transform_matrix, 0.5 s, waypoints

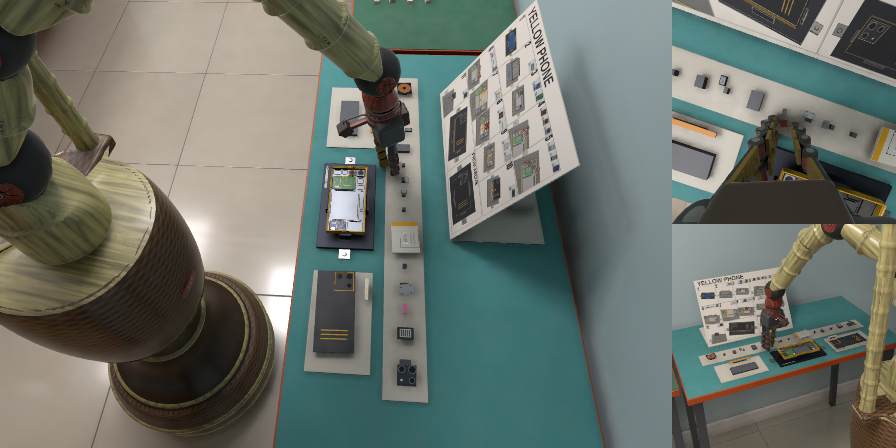R 586 337 26, 15 8 -99, 49 -87 0, 21. Base. Camera 612 -294 835, -13 49 -86, 98 19 -3
matrix: 0.861 0.485 0.151 0.586 0.478 -0.874 0.082 0.337 0.172 0.002 -0.985 0.026; gripper: 0.021
base: 0.000 0.000 0.000

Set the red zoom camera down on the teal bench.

matrix: 0.861 0.485 0.153 0.585 0.478 -0.874 0.083 0.337 0.174 0.002 -0.985 0.023; gripper: 0.008
